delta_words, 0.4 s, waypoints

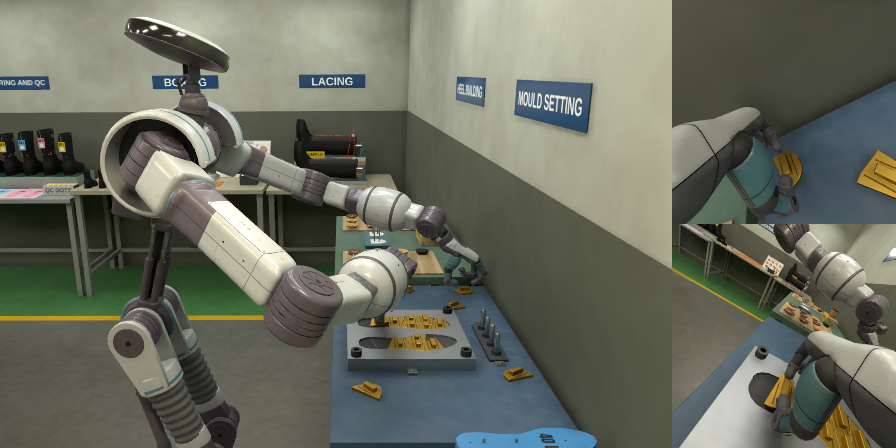R 116 673 1484, -6 99 16, 3 -16 99, 17, tips 24 32 134, 26 82 135, 9 56 78. L 428 704 1793, 0 100 0, -99 0 -13, 26, tips 24 -26 133, 25 -91 135, 8 -54 93. Base. Camera 1547, 0 26 97, 100 1 0

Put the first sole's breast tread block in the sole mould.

R down 10 tipleft 1 close 16t501517493i503485492m500500500 L right 0 tipaway 0 open 1t500501500i500500500m500499499 B500500500
